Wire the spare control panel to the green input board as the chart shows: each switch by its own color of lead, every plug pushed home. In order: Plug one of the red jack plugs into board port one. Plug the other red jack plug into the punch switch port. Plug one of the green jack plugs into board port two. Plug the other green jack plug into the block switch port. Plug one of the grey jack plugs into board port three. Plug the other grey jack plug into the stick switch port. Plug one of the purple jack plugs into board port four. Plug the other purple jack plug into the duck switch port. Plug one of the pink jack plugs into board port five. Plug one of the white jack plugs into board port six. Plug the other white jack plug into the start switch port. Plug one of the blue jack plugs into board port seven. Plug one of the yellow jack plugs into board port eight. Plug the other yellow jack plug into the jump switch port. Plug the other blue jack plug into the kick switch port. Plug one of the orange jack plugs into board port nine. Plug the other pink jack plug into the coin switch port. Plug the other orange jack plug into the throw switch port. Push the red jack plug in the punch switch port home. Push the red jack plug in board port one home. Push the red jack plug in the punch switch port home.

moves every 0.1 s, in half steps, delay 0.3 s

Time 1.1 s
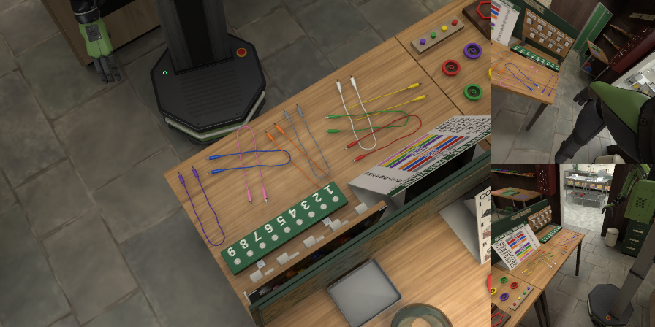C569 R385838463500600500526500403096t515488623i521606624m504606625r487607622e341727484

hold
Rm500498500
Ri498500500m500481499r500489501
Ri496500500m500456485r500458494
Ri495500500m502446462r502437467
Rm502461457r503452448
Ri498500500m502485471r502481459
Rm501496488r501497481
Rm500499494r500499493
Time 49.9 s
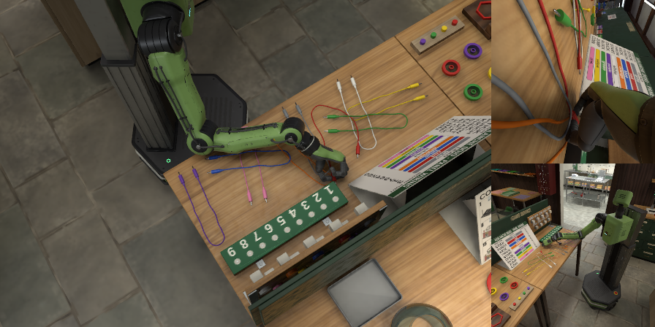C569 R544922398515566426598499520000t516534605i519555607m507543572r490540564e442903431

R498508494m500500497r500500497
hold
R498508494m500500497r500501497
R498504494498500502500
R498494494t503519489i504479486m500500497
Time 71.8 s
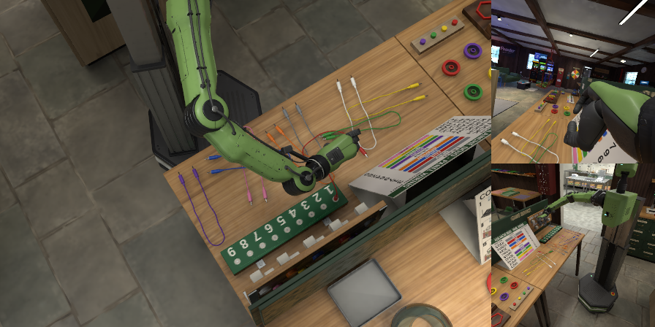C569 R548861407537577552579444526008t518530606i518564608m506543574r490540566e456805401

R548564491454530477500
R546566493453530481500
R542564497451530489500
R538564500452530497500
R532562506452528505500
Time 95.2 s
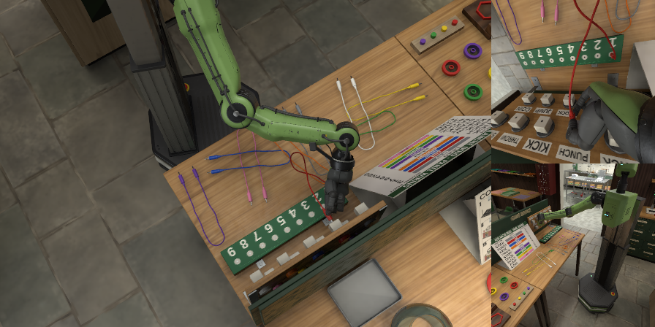C569 R532866354482504402503600503001t517535607i519557608m507545562r490543556e475831419

R503498490500500500500
R505500490502500498500
R507500490
R507498490
R505498488
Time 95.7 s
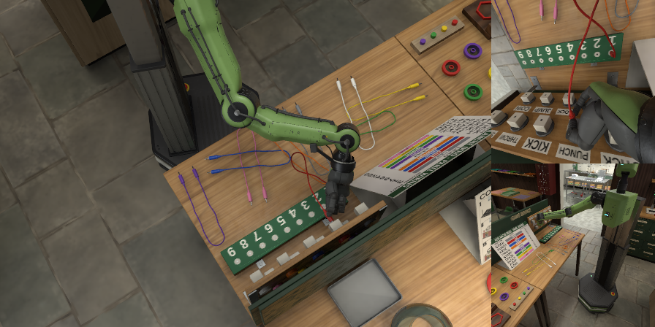C569 R533866353482504402504600504001t517535607i519557608m507545562r490543556e476831419

R505498488
R503498490
R503498490
hold
hold
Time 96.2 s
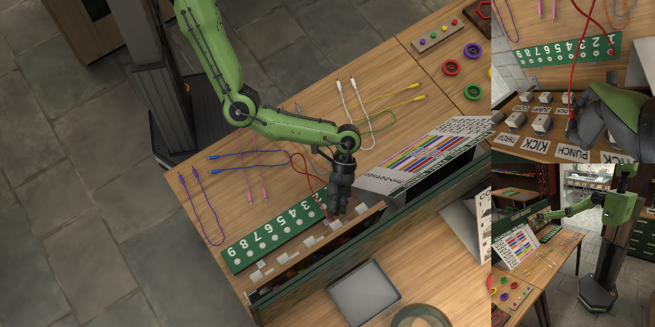C569 R533866352482505402505600504001t518535607i519557608m507545562r490543556e477831419

R502500496t501516491i503485491
R502500504t500506497i501494497
R511500519502500498500t500499500i500501500
R521498539506500496500t500498500i500502500
R516500555503506490500t501496500i500504500
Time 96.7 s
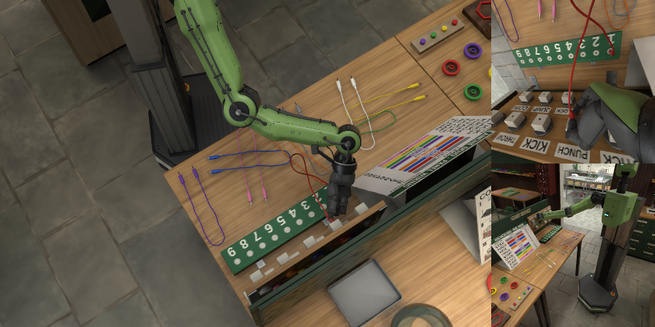C569 R534866352482505402505600505001t518535607i518557608m507545562r490543556e477831419

R500506562501516482500t500495500i499506500m500499504r500499504
R484516555498528472500i499505500m500499506r500499505
R471524546496536464500m499500507r500499505
R465528542493540460500m499500506r500499505
R465530540493542458500m500500505r500499505
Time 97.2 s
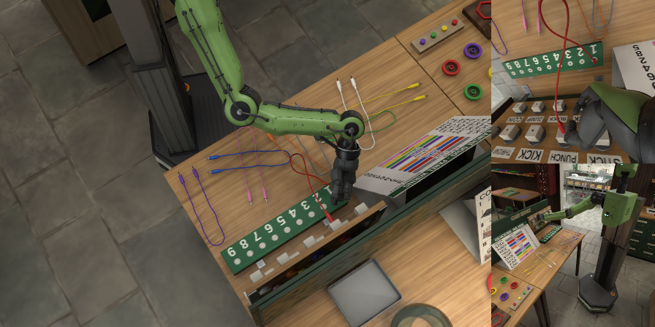C569 R536867364475510404516599506007t518531607i518562607m507544565r490542558e477833421

R465530540493542460500m500499503r500499504
R462534539493544460500m500500502
R462536537491544460500
R460538535491544460500
R460538533489542461500m500500501
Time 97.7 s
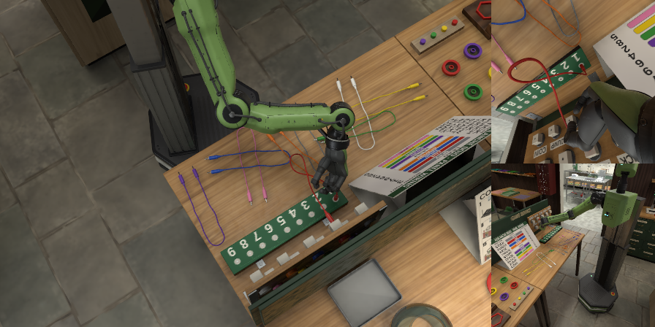C569 R526875375447518417549586487009t518530607i518564608m506543573r490540566e471838422

R460538531489544461500
R462540529489544461500
R461542525490544463500
R459542523488544463500
R457540521486544463500
